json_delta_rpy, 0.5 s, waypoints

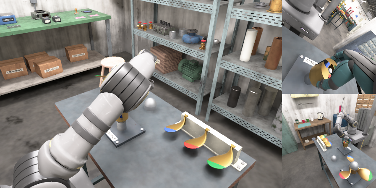R 392 224 110, 1 3 -100, -93 36 0, 53, tips 13 7 105, 18 72 106, 3 73 106. Base. Camera 64 -340 589, 51 67 -53, 79 -61 -1

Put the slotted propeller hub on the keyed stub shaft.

{"arm": {"position": {"x": -0.4, "y": -0.2, "z": -20.1}, "rotation": {"roll": 0.1, "pitch": -0.1, "yaw": 0.0}, "grip": 0.48, "thumb": {"thumb_x": 0.0, "thumb_y": 10.0, "thumb_z": 0.0}, "index": {"index_x": -1.0, "index_y": -6.0, "index_z": 0.0}, "middle": {"middle_x": 0.0, "middle_y": -4.0, "middle_z": 0.0}}, "base": {"forward": 0.2, "left": -0.8, "turn_left": 0.0}}
